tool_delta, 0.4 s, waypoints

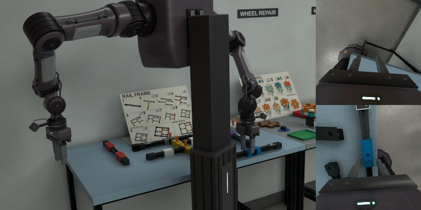R 383 566 1552, 0 100 0, 44 0 -90, 50. L -386 450 1235, 0 100 0, -65 0 76, 44. Base. Camera 602, -1 21 98, 100 6 0

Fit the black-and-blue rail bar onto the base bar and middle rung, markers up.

R500500518500500500500 L500500500 B500500500
